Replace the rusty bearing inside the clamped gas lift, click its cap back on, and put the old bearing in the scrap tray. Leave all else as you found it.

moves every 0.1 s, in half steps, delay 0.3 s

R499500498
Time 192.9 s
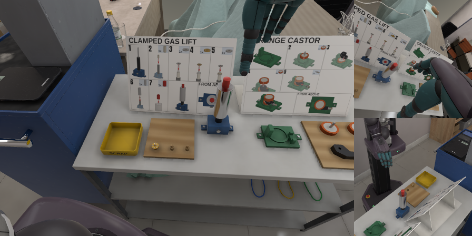C548 R532545331500600500535500594096t515488623i521606624m504606625r487607622l472604602e459479249

hold
Ri501500500r500489501l500498501
Ri502500500m501500500r500458494l502476507
Ri502500500m502500500r502437467l506446496
Rm502500500r503450448l507439468
Rl505462455
Rl501489465
Rl500500486
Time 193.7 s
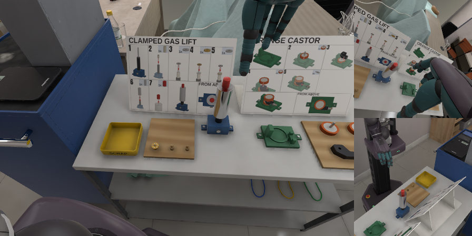C548 R532545331500600500535500594096t515488623i523605624m505606625r488550602l476562605e459479249

Rt500501500i501499500m500499500r500500495l500501494
R501508508500498500500t500512501i500485501m500488500
R502524521500496500500i500485501
R506546545502490499500t500514501i500487500m500488500
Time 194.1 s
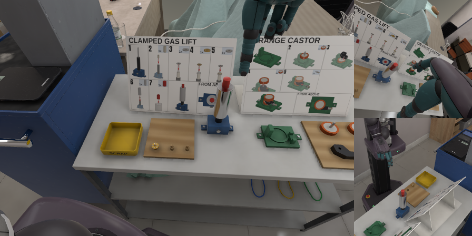C548 R532545331500600500535500594096t515488623i523606624m506606625r490540571l478538563e459479249

R508566570502484499500t500512500i500489500m500488500
R509578589502480499500t500513500i500488500m500488500
R510580602502476499500t500513500i500488500m500488500
R512580606504476500500t500512500i500489500m500488500
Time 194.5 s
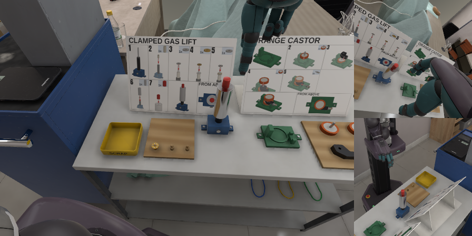C548 R533550336500600500531500595073t515502624i523589625m506593625r490540566l478539560e463479254

R510578606504476500500t500510500i500495500m500489500
R510576596504478500500t500502500i500496500m500495500
R509570583504482498500t500502500m500497500
R505562559504486498500i500498500
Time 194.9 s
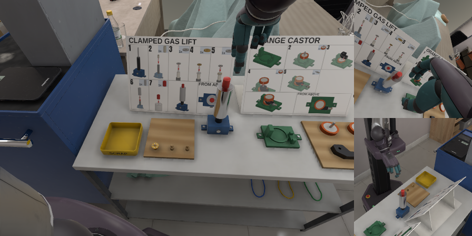C548 R535563353500600501519499598042t515518624i523574625m506577625r490540566l478539560e475481269

R503548533t500509498i500495499m500495498r500501498l500500498
R502532514t500503500i500498500m500498500r500500499l500500499
R500516504t500500501i500501500m501500500
Rt500497501m500502501r500500501l501500501
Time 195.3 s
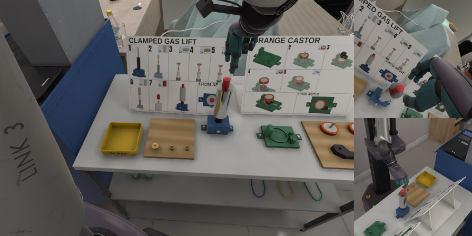C548 R536573365500600502509498600036t515520624i523571625m506572625r490540566l478539560e483485277

hold
hold
hold
hold
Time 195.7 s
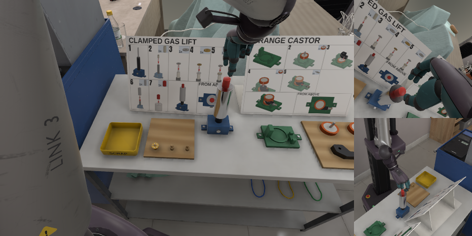C548 R536578367500600503508497600033t515523625i523571625m506571625r490540565l479539559e485486280

hold
R500498496
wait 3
R498500496t500501500i500499500m500499500
R498512494
R495528493
R495544493i500499500
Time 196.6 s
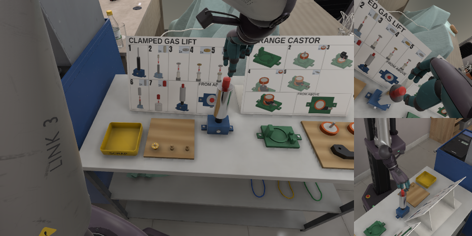C548 R536578367500600503508497600034t515522625i523571625m506571625r490540566l479539560e485486279

R498550494
R498544496
R498534496
R499520498
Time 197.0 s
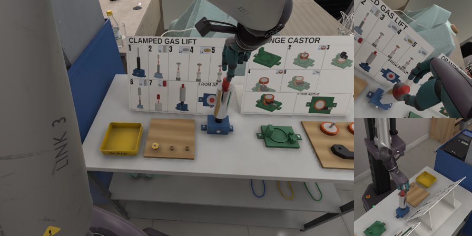C548 R536582366500600503508497600032t515523625i523570625m506570625r490540566l479539560e486487280

hold
hold
hold
Rt500506500i500496500m500495500
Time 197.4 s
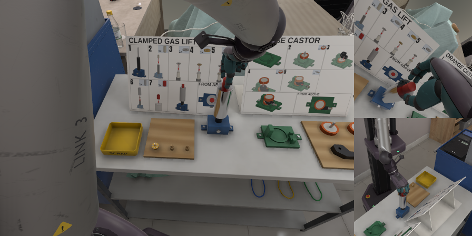C548 R536588366500600503508497600032t515523625i523570625m506570625r490540566l479539560e489488281

hold
Rt500505500i500496500m500495500
Rt500505500i500496500m500495500
Rt500504500i500496500m500495500
Rt500500499i500495500m500495500
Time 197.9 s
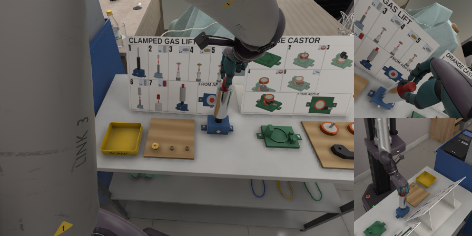C548 R536588366500600503508497600022t515529625i523566625m506566625r490540566l479539560e489488281

Ri500495500m500495500
Ri500497500m500500499
Rt501514497i499496498m500495497r500500499l500500499
Rt502526492i498491496m500490495r500500497l500500497
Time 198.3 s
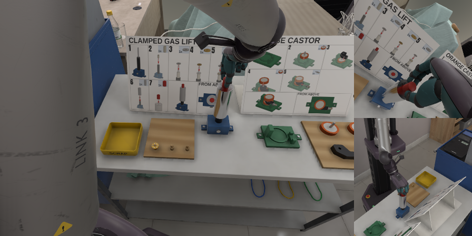C548 R536588366500600503508497600017t515530624i524562625m506561626r490540566l479539560e489488281

Rt504533486i498486494m499485493
R499490498t503531487r500500497l501500497
R499482498r500500497l501501497
R500476500m500485492r500500497
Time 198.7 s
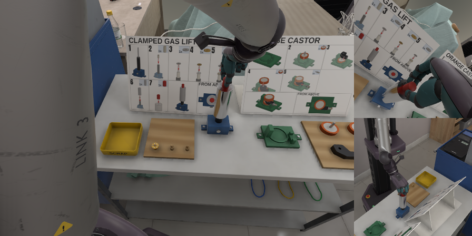C548 R536588366500600503508497600013t516533624i523561625m506561625r490540564l479539557e489488281

R500470500m500484492r500500497l500500498
R499476498r500500497l500500498
R501484497t501522491i497490496m500488494l500500498
R501490497t501520492m501489495r500501498l500501498
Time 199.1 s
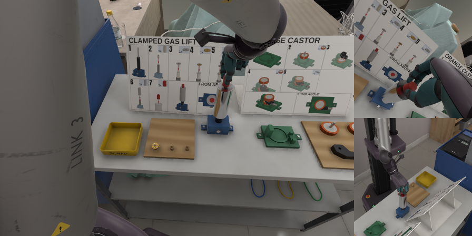C548 R535585366500600503508497600012t516533624i524560625m505561625r491540560l479540554e488488281

hold
Ri499490497r499501499l500501499
R499498498
Rt501521492r499501499l500501499
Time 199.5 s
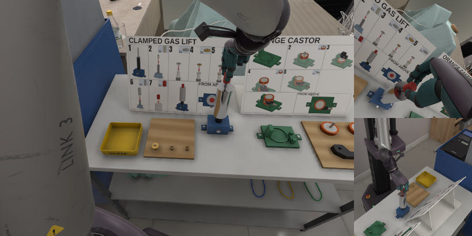C548 R536583366500600503508497600013t516533624i523560625m506561625r491541558l479540552e487487280

hold
R499492498t500518494i498492497m500490496r500501499
R499478498t500515496i498494498m500492497r500502499
R497474484t500513496i498495498
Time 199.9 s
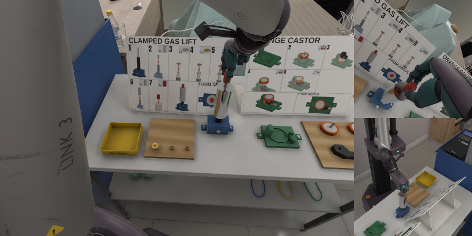C548 R536583366500600503508497600013t516533624i524560625m506561625r490542557l478542551e487487280

R491480458t500513496m499493497
R485506428t501512496i499496498
R478536405t501511497i500496499
R476570397m500494497
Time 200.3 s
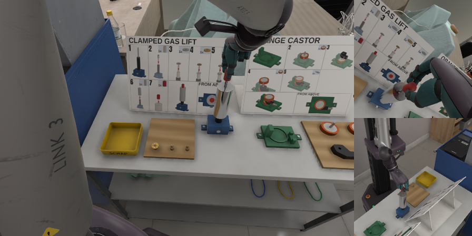C548 R535580364500600503508497600014t515532624i523560625m506561625r490543556l478542551e485486278

R479598403t501510497
R483618418t500510497i499496499
R485632435498500501500m500494498
R487638449e588536517
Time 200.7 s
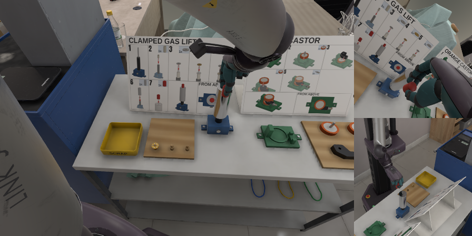C548 R532587351500600503508497600014t515532624i524560625m506561625r490543556l478542551e483484272

R490642461e608552520
R492642471e620566521
R496640480t501509498e617578527
R496626486t501511497m500493497
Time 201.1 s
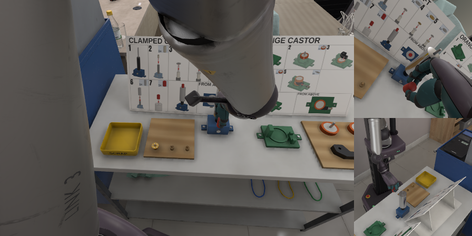C548 R530609341500600503508497600014t515532624i524560625m506562625r490543556l478542551e493487272

R499606492t502512497i499495499m500492497
R498582494t502514496i499494498
R498560496t501512497i499495498m500493497
R501540497t500506498i499498499m500496498e511528541
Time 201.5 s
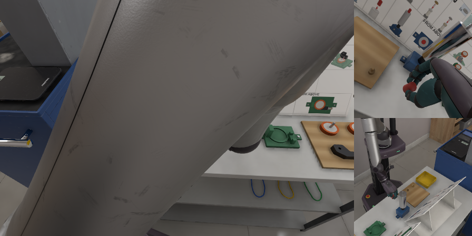C548 R529631338499600502508498600014t515532624i524560625m506561625r490543556l478542551e512498276

R502522499t499500500i500501500m499500500e499516533
R500510500t500498500i500502500m500502500e493506525
Rt500496500i500504500m500504500e493502514
Rt500493500i500509500m500509500r500499502l500499501
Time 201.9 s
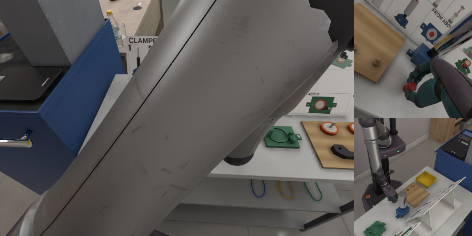C548 R529641337500600502508498600015t515531624i523560625m507561625r490543556l478542551e518506283

Rr500496504l500498505
Ri500505500m500504500r500499505l500499504
Rt500499500r500499503l501498504
Rr500501504l501499504
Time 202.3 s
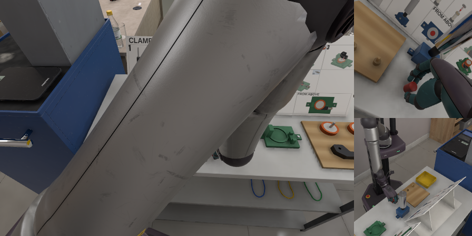C548 R529642337500600502508498600029t515525625i524569625m506570625r490542558l478540552e517507287

R499500498l501499504e495500509
R499504498r500501503e495504515
R499510498r500500502
R499512498
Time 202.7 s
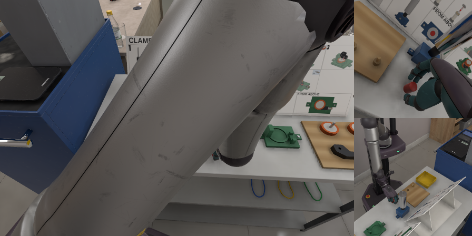C548 R529642337500600503508497600032t515524624i524570625m506570625r490541563l479539558e516507287

R499512498r500499501
R499508498r500499501
R499506498
hold
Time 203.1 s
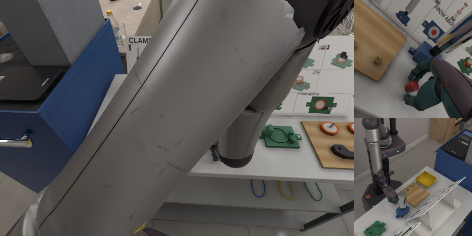C548 R529644337500600502508498600032t515524625i524570625m506570625r490541565l479539559e516508289

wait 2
R499480498t501487500i500512501m500512500
R499452498t501479500i500516501m500516500
R497412499t500482500
R492384497t500493499i500506499
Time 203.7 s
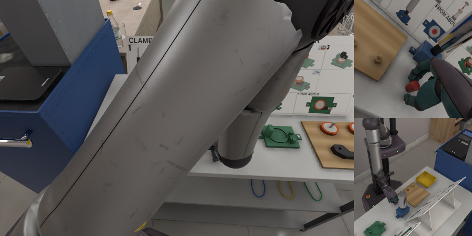C548 R529644337500600502508498600032t515523624i524570625m506571625r490540566l479539559e516508289

R487366501t500501500
R484358503
R482354508
R481352512
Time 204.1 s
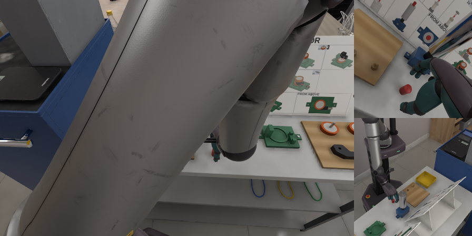C548 R529633337500600503508497600066t515505624i524586626m506586625r490540566l479539559e511500283

R485354521
R491356534
R500366552498500501500
R512380571496500502500
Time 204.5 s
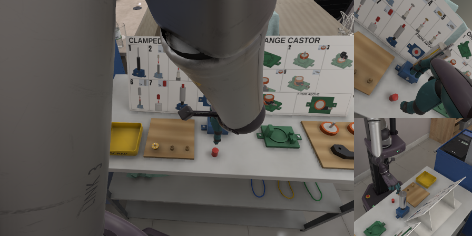C548 R526607339501600503507497600064t515507625i524586625m506586625r490540566l479539559e487485271

R531414589
R544450599
R549500596498500501500
R546538585498500501500
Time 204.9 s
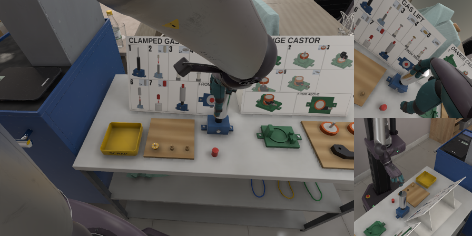C548 R526585348501600502507498600064t515507625i524586625m506586625r490540566l479539559e478482269

R535566557
R519576531
R508568510
R503554501
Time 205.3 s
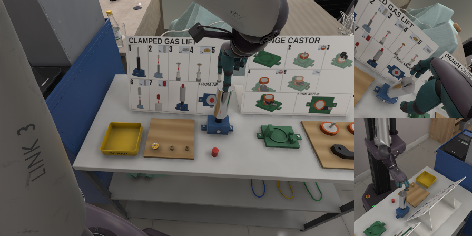C548 R534585364500600500507500600064t515507625i524586625m506586625r490540566l479539559e487487281

R500534500
hold
hold
hold
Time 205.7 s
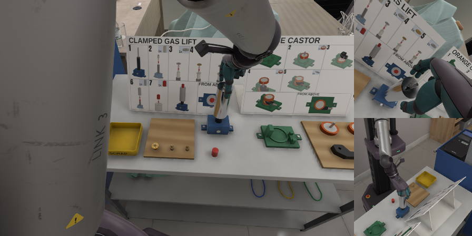C548 R536596366500600500507500600064t515507625i524586625m506586625r490540566l479539559e493491285

hold
Rt500504500i500494500m500495500
hold
Rt500504500i500494500m500495500
Rt500504500i500495500m500495500
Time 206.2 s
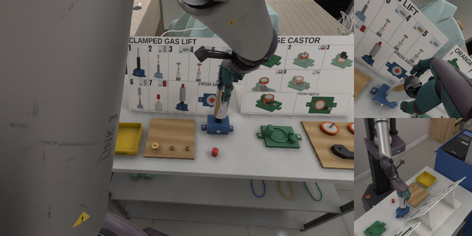C548 R536597367500600500507500600064t515507625i524586625m506586625r490540566l479539559e493491285

Rt500504500i500495500m500495500
Rt500504500i500495500m500495500
Rt500504500i500496500m500495500
Rt499504500i500501500m500495500
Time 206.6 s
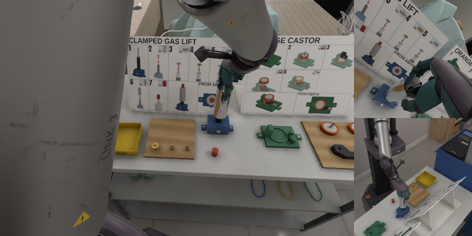C548 R536597367500600500507500600051t515512625i524578625m506579626r490540566l479539559e493491285

Rt500504499i500498500m500498499
Rt501513498i499494499m500495498r500500498l500501498
Rt501520496i499490499m500491497r500500497l501500497
Rt501521496i499490498m500489497r500500497l501500497
R499484498t501522496i499488498m500488497r500500497l501501497
R499458498r500500497l500500498
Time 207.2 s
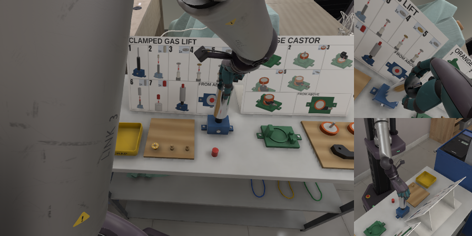C548 R536597367500600500507500600044t516516624i524575625m506575625r490540565l479539558e493491285

R499426498r500500497l500500498
R501398497r500500497l500500498
R501380497
R499372498
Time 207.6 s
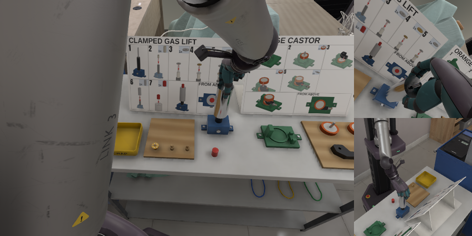C548 R536596367500600500507500600043t515516624i524574625m507575625r490540561l479540555e492491284

R499374498t502523495r500501498l500501498
R498380496
R500396496
R501416497r499501499l500501499
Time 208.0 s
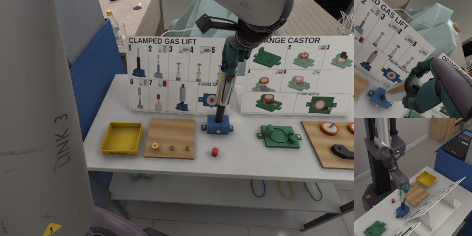C548 R536576367500600501507499600043t515516624i524574625m507574625r490540558l479540553e483485278

R499444498
hold
R499486498r500502499
hold
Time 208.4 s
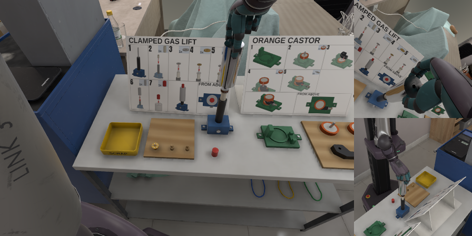C548 R536561366500600500507500600043t515517624i524574625m507575625r490541557l478541551e480484276

hold
hold
R514492481
R528488462
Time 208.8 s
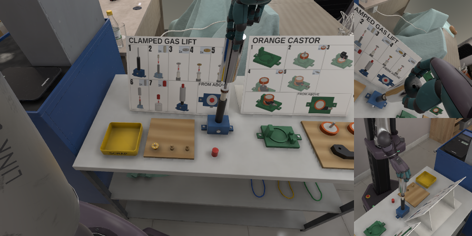C548 R536557367500600500507500600043t515517624i524574625m507575625r490543556l478541551e480484275

R548500434
R561522418
R566554414
R563578417
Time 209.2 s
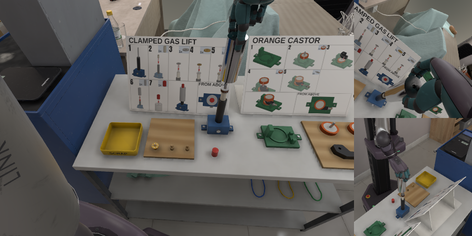C548 R537557364500600500507500600043t515517624i524574625m507575625r490543556l478541551e480483274

R554598427
R547610437e543518514
R538618447
R533624454
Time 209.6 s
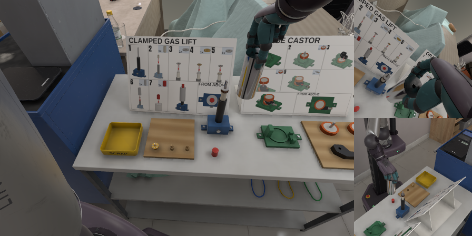C548 R547563351500600500507500600043t515517624i524574625m507575625r490543556l478541550e483484272

R526628463
R520630470
R512626477
R506616484
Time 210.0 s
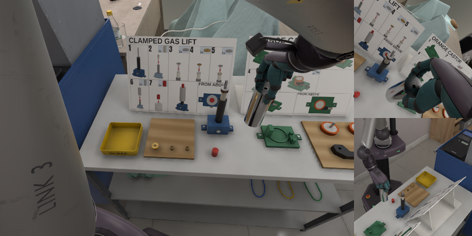C548 R555583342500600500507500600043t515517624i524574625m507575625r490543556l478541551e491487275

R502602490
R500588496
R498570496
R497552499t502517497i499492498m499491497
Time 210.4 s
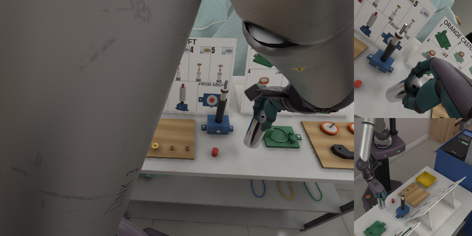C548 R558604338499600500507500600043t515517624i524574625m507575625r490543556l478541550e503493277

R499530498t501506499i500497499m500497499
Rt500499500i500501500m500501500
Rt499497500i500503500m500503500
Rt499496500i500505500m500505500
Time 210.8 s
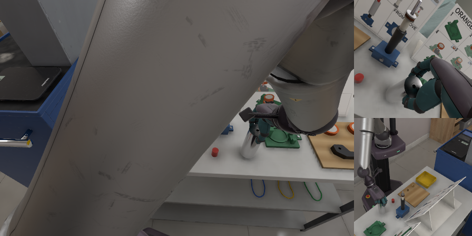C548 R558618338500600500507500600043t516516624i524574625m506575625r490543556l478541551e512500279

Rt499492500i500510500m500510500r500498504l501498502
Rt500495500i500508500m500508500l500498505
Rm500504500r500498507l500499504
Ri500501500r500500504l500499506
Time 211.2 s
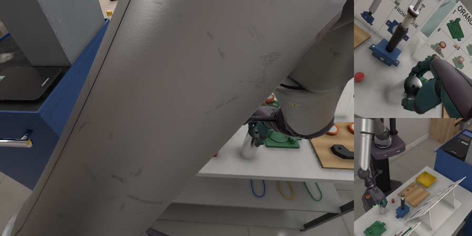C548 R558619338500600500507500600051t515512624i524579625m506579625r490543556l478541551e513500279

Rt500501500r500500502
Rr500500502l501500504
Rr500500502
Rr500500502
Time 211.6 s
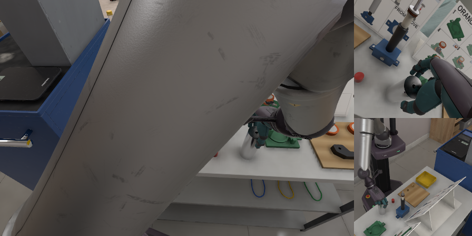C548 R558619338500600500507500600062t515508624i524585625m506585625r490541563l478539557e513500279

Rr500500502
hold
R499486498r500499501
R499466498
R496438502
R490414508
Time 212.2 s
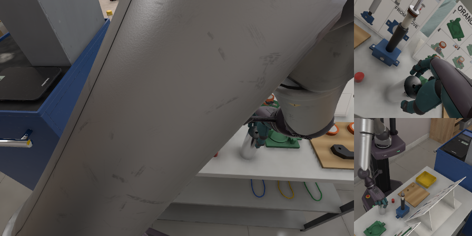C548 R558619338500600500507500600061t515509624i524585625m506585625r490541566l479539560e513500279

R479396522t500512500i500487500m500488500
R469386535
R454384552t500511500i500488500m500489500
R447388564502500499500t500502500i499499500m500498500
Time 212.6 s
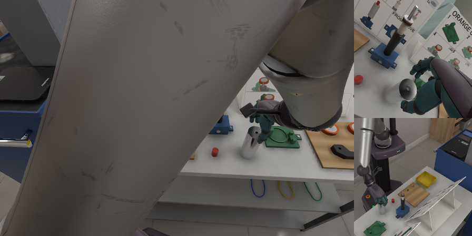C548 R558611338500600500507500600061t515509624i524585625m506585625r490540566l479539560e508496278

R437400577t500509498i499496499m500495498r500500498l500500498
R432412585t500501500i500498500m500498500r500501500l500499500e437478509
R430438586503500501500t500508499i500494500m500495499r500500499l500500499e449488517
R433470583t500501500i500500501m500500501r500500501l500500501
